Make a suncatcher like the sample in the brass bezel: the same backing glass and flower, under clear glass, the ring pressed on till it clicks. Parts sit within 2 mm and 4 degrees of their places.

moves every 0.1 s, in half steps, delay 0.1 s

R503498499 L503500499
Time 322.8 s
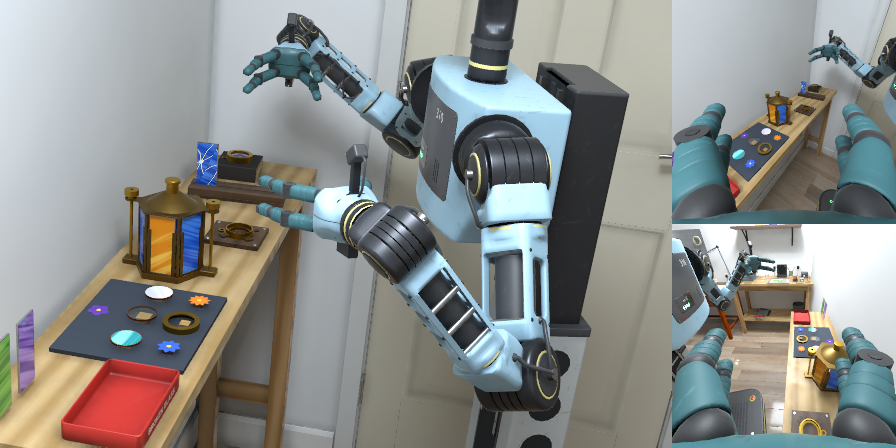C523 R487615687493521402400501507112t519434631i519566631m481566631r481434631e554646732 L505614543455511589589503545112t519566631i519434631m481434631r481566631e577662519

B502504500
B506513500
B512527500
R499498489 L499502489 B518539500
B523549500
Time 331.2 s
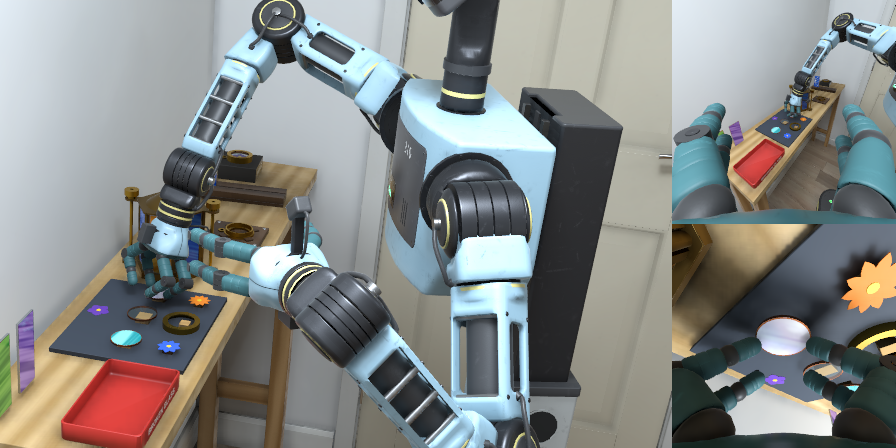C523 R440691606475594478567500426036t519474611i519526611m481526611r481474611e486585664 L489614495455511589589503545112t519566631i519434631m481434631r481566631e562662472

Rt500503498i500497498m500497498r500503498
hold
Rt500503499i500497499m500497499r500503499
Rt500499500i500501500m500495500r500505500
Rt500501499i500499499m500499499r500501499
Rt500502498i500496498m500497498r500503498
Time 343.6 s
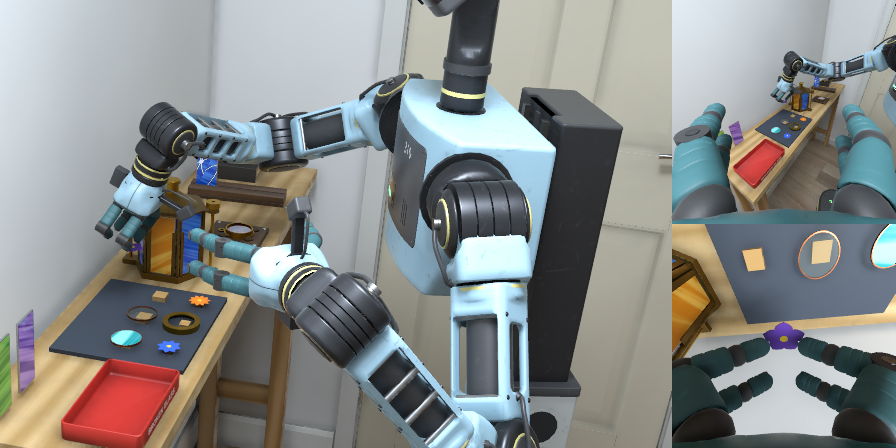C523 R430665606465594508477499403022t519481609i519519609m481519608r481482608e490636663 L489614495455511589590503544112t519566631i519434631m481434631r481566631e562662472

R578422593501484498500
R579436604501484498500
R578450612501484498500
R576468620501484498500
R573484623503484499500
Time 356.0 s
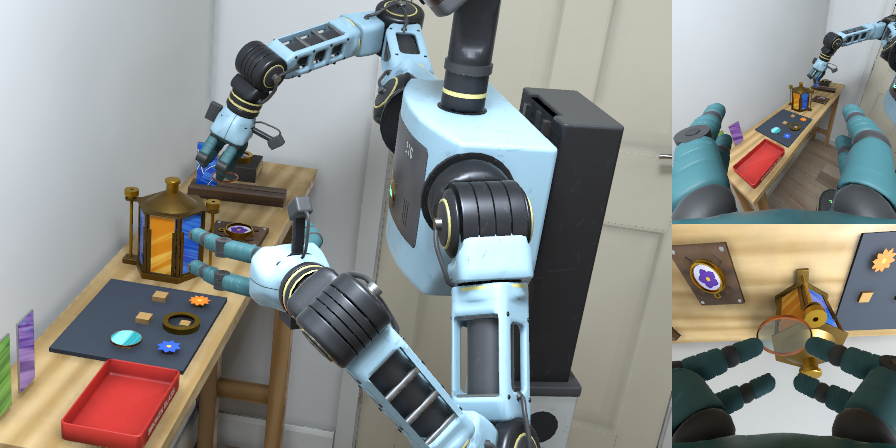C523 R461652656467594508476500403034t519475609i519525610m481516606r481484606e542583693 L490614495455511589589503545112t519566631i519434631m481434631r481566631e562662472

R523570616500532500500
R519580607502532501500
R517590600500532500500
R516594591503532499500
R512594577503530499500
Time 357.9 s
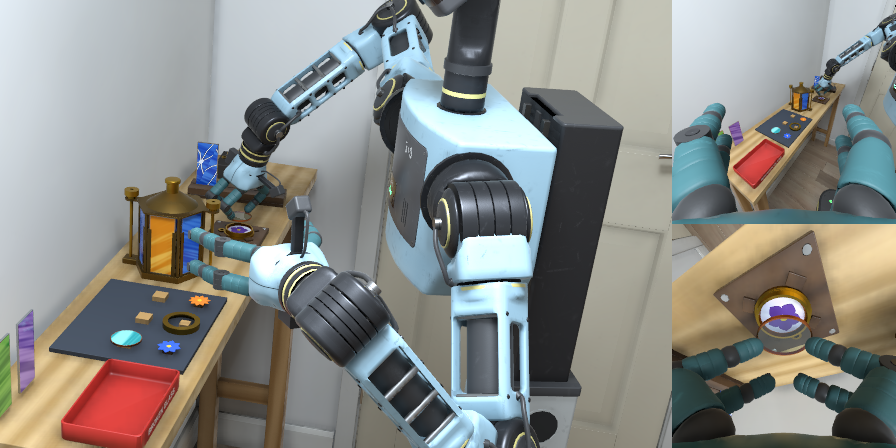C523 R466684688472594519442500419034t519475609i519525610m481516606r481484606e540585694 L489614495455511589589503545112t519566631i519434631m481434631r481566631e562662472

hold
R502516501
R503530503
R503536503
R501528503
hold
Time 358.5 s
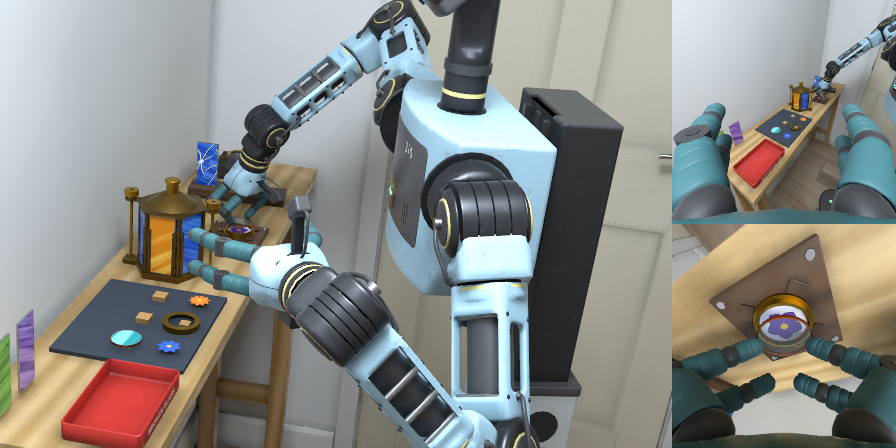C523 R467687689472594519442500419034t519475609i519525610m481516606r481484606e539587694 L489614495455511589589503545112t519566631i519434631m481434631r481566631e562662472

R503506499
hold
hold
hold
Rt500504498i500493496
Rt500501500i500498499
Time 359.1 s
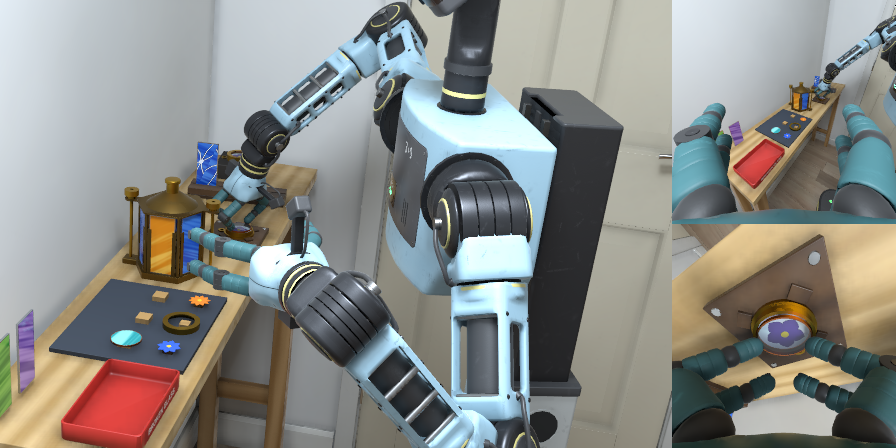C523 R466690689472594519442500419034t519475609i519525610m481516606r481484606e538589695 L489614496455511589589503545112t519566631i519434631m481434631r481566631e562662472

Rt500499500i500501500m500501500r500499500
Rt500498501i500502502m500503500r500497500
hold
Rt500499501
hold
hold
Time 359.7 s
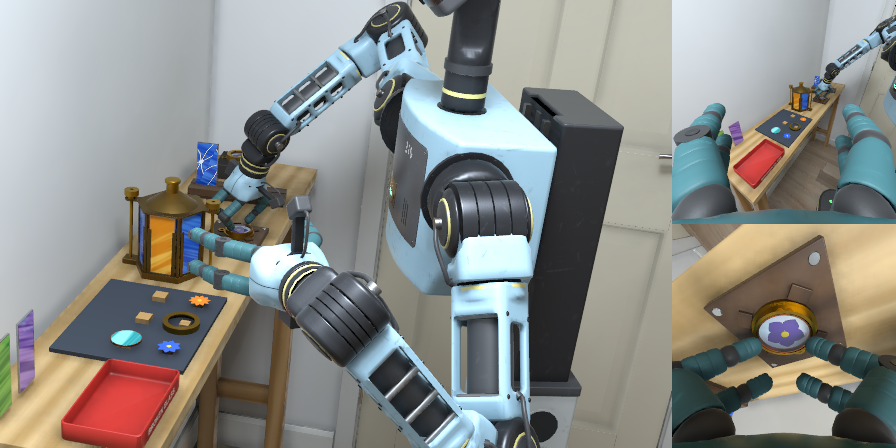C523 R467689689472594519442500419035t519474610i519526611m481519606r481481606e538589695 L489614495455511589589503545112t519566631i519434631m481434631r481566631e562662472

hold
Ri500503502
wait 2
R501488498502498501500i500505503m500502500r500498500
R500474494502494501500
R499448483502486501500i500505503
R501424471500480500500i500499499m500504504r500495504
R500404454500474500500i500497497m500505504r500495504
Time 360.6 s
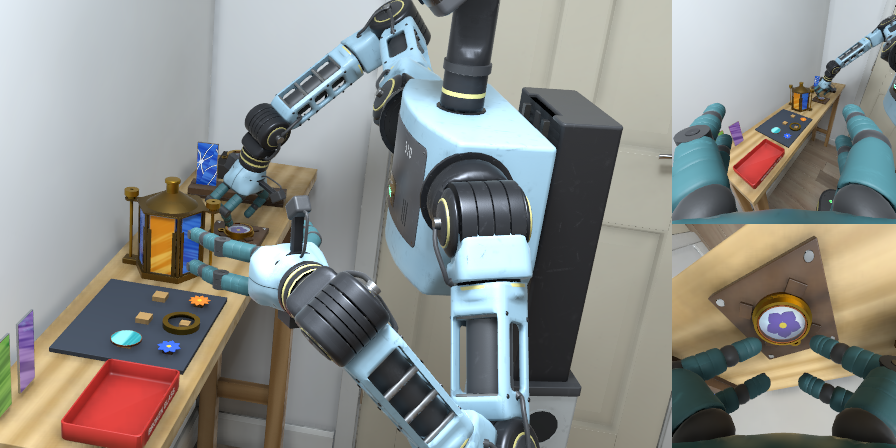C523 R466684687471594519446500416040t519474610i519530614m481521606r481479606e539586694 L489614496455511589589503545112t519566631i519434631m481434631r481566631e562662472

R499396441500472500500r500495504
R495394427500468500500i500498498m500503502
R494396419500468500500
R491404409500468500500
R489412400498468499500
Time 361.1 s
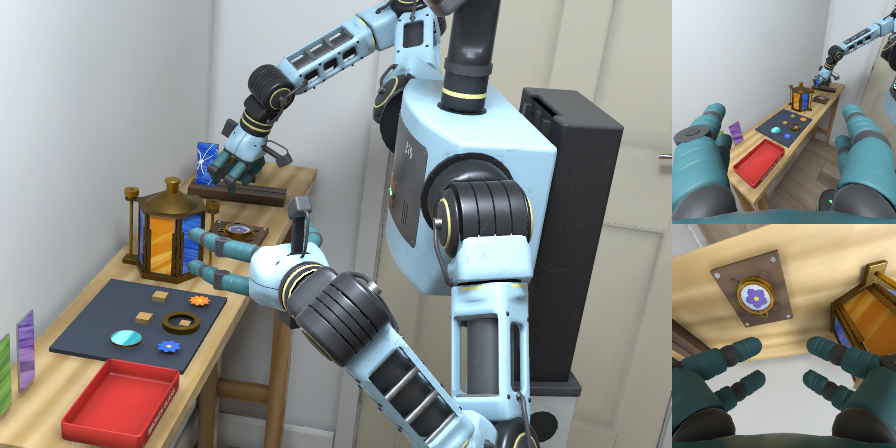C523 R465661672468594512466501406036t519474610i519527611m481526611r481474611e547577690 L489614495455511589589503545112t519566631i519434631m481434631r481566631e562662472

R488426391498468499500
R484438382498466499500
R482456375500466500500
R480472370500468500500
R481490381498470499500
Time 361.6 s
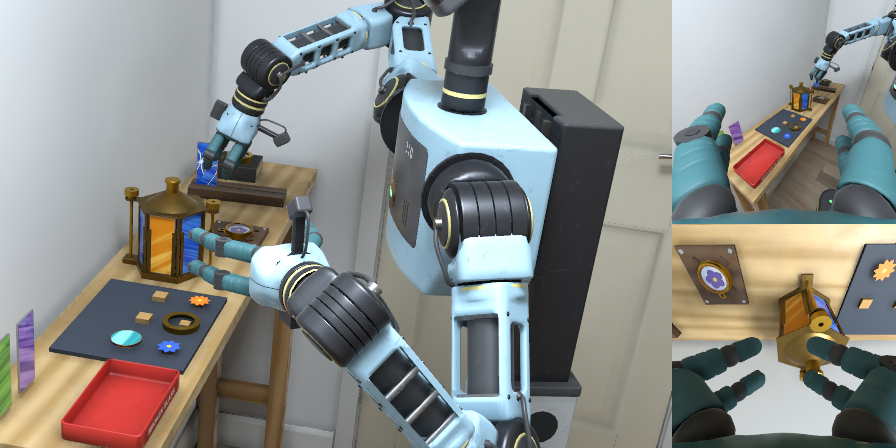C523 R462649647467594505490502401036t519474610i519527611m481526611r481474611e537586694 L490614495455511589589503545112t519566631i519434631m481434631r481566631e562662472

R480502395497476501500e379722498
R482512402496478501500e382724463
R481524393497476501500
R482536381500472500500
R482550375502470501500
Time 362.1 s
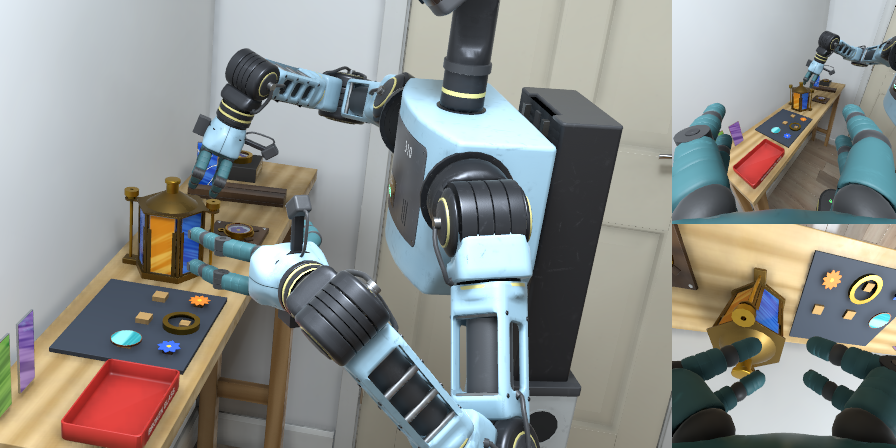C523 R458651627467594498506500400036t519474610i519527611m481526611r481474611e517620691 L489614496455511589589503545112t519566631i519434631m481434631r481566631e562662472

R484560378499470502500
R485568386499468502500
R487576393499468502500
R489584400500468500500
R489588407498470499500
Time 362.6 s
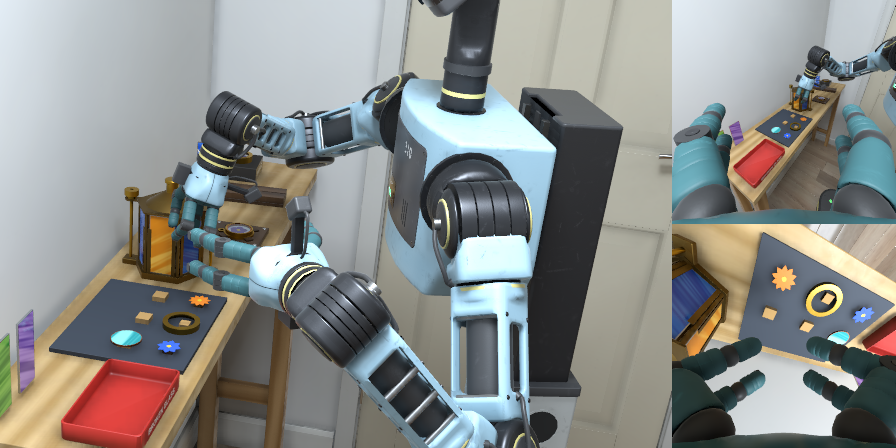C523 R454665603468594492528501404036t519474610i519527611m481526611r481474611e502639674 L489614495455511589589503545112t519566631i519434631m481434631r481566631e562662472

R493586416497472501500
R494580431497476501500
R498566453497482501500
R500548473497488501500
R501528490
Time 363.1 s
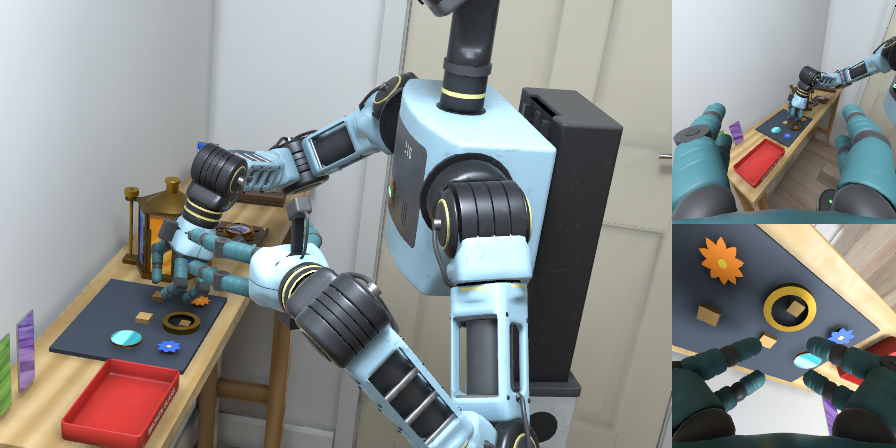C523 R452681587470594486545501411036t519474610i519527611m481526611r481474611e499647663 L489614495455511589589503545112t519566631i519434631m481434631r481566631e562662472

hold
R502504501500498500500
hold
hold
R504516501t500499501i500501501m500501501r500498501
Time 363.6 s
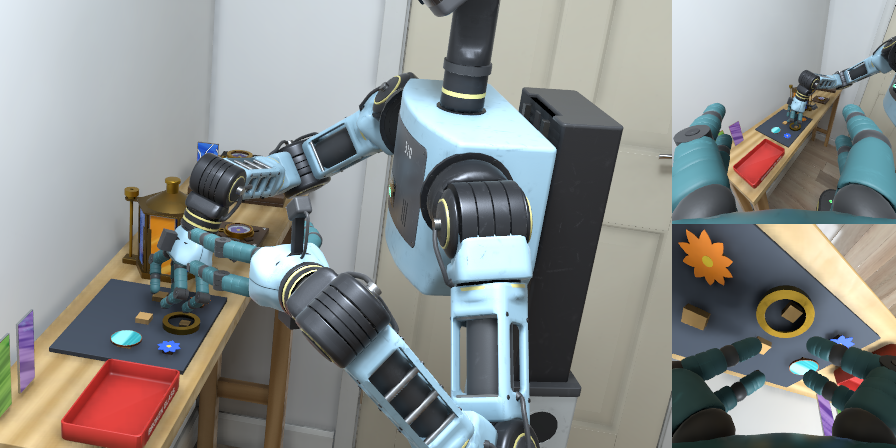C523 R452684586470594485547501412036t519474610i519527611m481526611r481474611e499648662 L489614495455511589589503545112t519566631i519434631m481434631r481566631e562662472

R506532502t500492506i500507506m500508506r500492506
R506540502
R504532501
R502520501
hold
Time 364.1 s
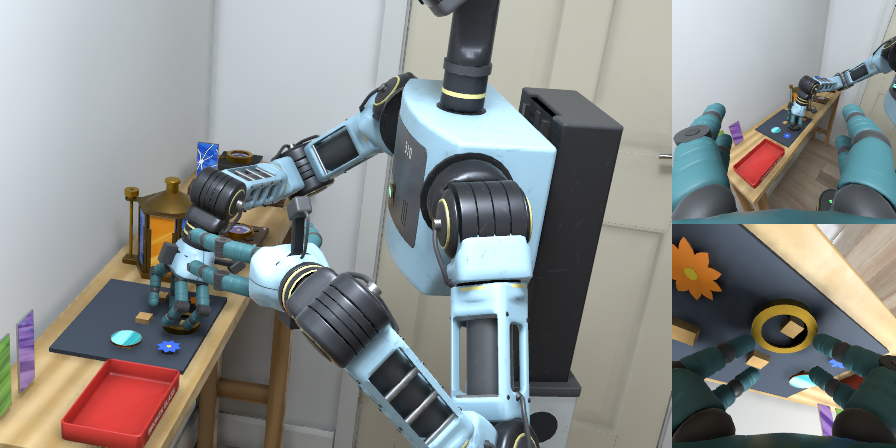C523 R453690586470594485547501412050t519467616i519533617m481533616r481467616e501649663 L489614495455511589589503545112t519566631i519434631m481434631r481566631e562662472

hold
hold
Rt500500501m500494495r500506495
Rt500501500
Rt500501500
Ri500499500m500499500r500501500
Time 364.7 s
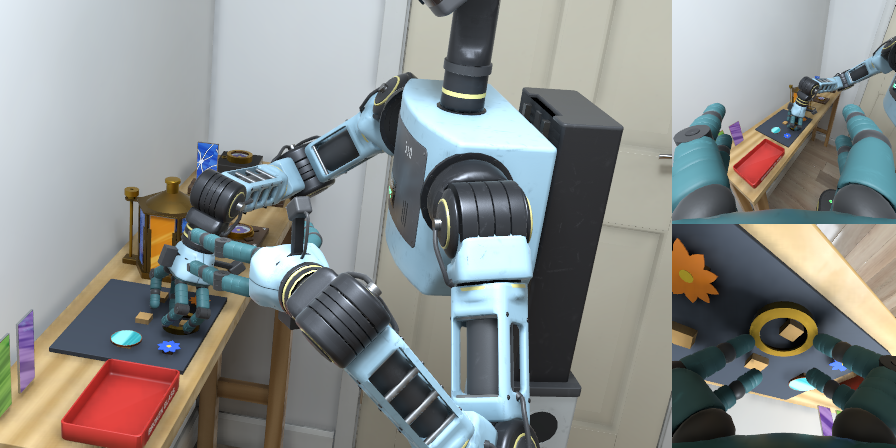C523 R453690586470594485547501412049t519467616i519533616m481528613r481472613e501650663 L489614495455511589589503545112t519566631i519434631m481434631r481566631e562662472

Rt500503499i500495498m500498500r500502500
Rt500504499i500493498m500496500r500504500
Ri500493498m500495499r500505499
Rt500504498i500493498m500496498r500504498
Rt500505498i500493498m500496498r500504498
Rt500505497i500493497m500497498r500503498
R501494503t500509494i500489493m500495496r500505496
R501484503
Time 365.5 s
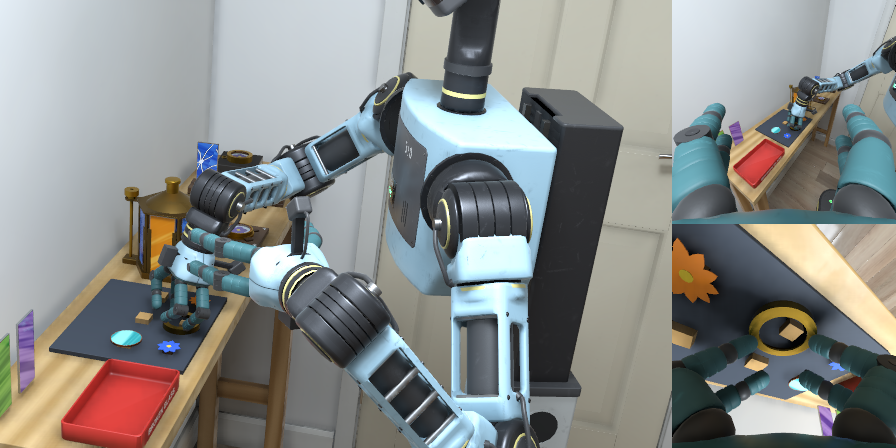C523 R453690586470594485547501412043t519470614i519530614m481521610r481479610e501649663 L489614495455511589589503545112t519566631i519434631m481434631r481566631e562662472

R504466508500504500500
R509452519500510500500t500507496i500489494m500500499r500500499
R515436538500520500500t500506497i500490495m500502501r500498501
R521420561500526500500t500505497i500491495m500503501r500497501
R526410577500532500500
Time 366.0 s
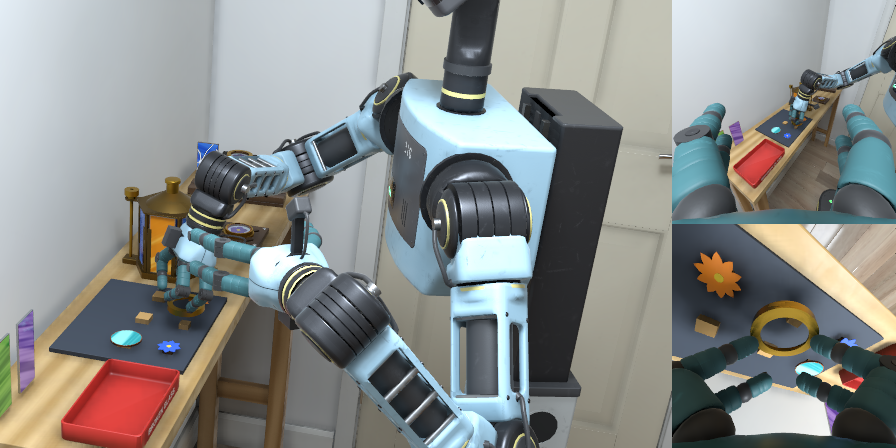C523 R454680591469594487539500408043t519471613i519530614m481520608r481480608e501647666 L489614495455511589590503545112t519566631i519434631m481434631r481566631e562662472

R526406590500534500500
R527410594500536500500t500506497i500490494m500499500r500501500
R528412599500536500500i500488493m500498499r500502499
R527418603501536498500t500507496e536436568
R527422609501534498500
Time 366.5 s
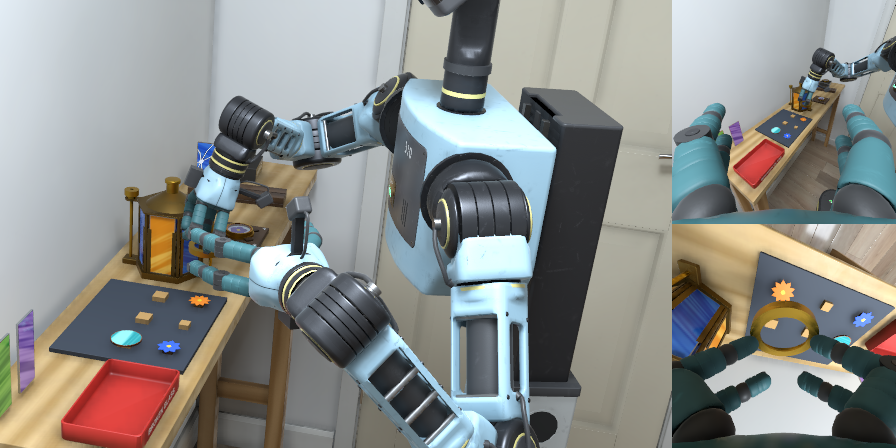C523 R459663608467594494517500401043t519471613i519530614m481520608r481480608e505639676 L489614495455511589590503544112t519566631i519434631m481434631r481566631e562662472

R525430615501534498500t500507497
R523438620501534498500
R520452617503532499500t500506497i500489494m500501501r500499501
R516466603502526501500e619262549
R513478592502522501500e612264512
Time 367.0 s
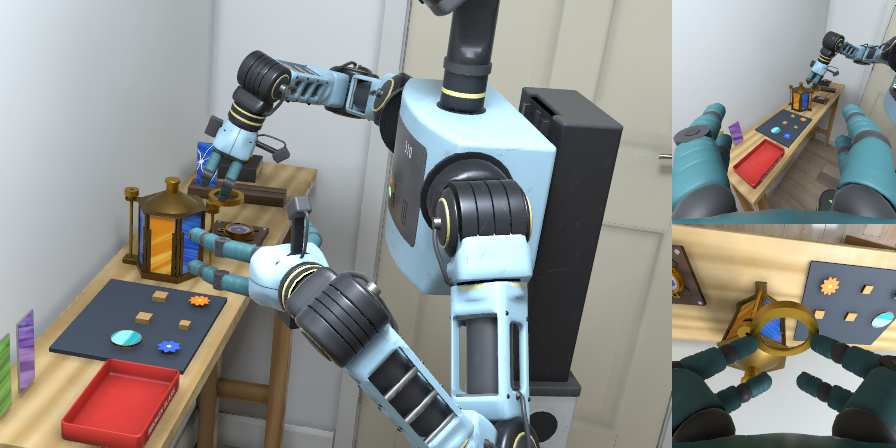C523 R463650632467594502493499400043t519471613i519530614m481520608r481481608e520618693 L489614496455511589590503544112t519566631i519434631m481434631r481566631e562662472

R511488593500524500500t500505497i500490494e609308486
R508500607500528500500
R508518622500532500500
R506538628500532500500
R506554623500532500500
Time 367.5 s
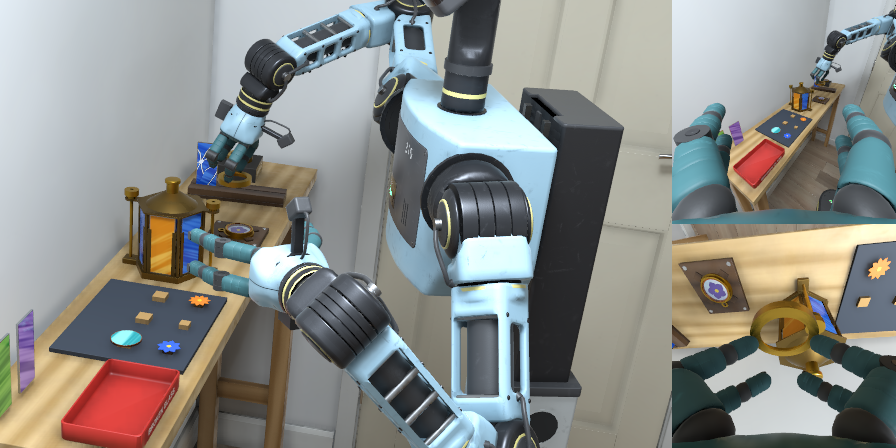C523 R465651656468594509472500404043t519471613i519530614m481520608r481480608e545578691 L489614495455511589590503544112t519566631i519434631m481434631r481566631e562662472

R506568615500532500500
R507578607500532500500
R507588599502530501500
R507592590503528499500
R507590578503526499500
